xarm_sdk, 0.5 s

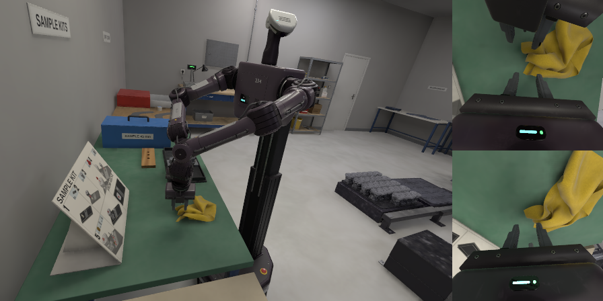R 490 -2 78, 22 26 -94, -76 65 0, 36. L 517 72 78, -13 -21 -97, -86 51 1, 36. Base. Camera 899 723 661, -62 -68 -38, -77 62 14
right.set_servo_cartesian([490.1, -1.9, 78.3, 180.0, 19.7, -130.2])
right.set_gripper_position(275)
left.set_servo_cartesian([516.9, 72.3, 77.6, 179.6, -14.3, -120.2])
left.set_gripper_position(280)
base.move(0.0, 0.0, 0.0)

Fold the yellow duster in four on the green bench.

right.set_servo_cartesian([491.5, 2.5, 16.4, 180.1, 19.9, -130.2])
left.set_servo_cartesian([518.5, 69.8, 15.9, 180.0, -14.0, -119.9])
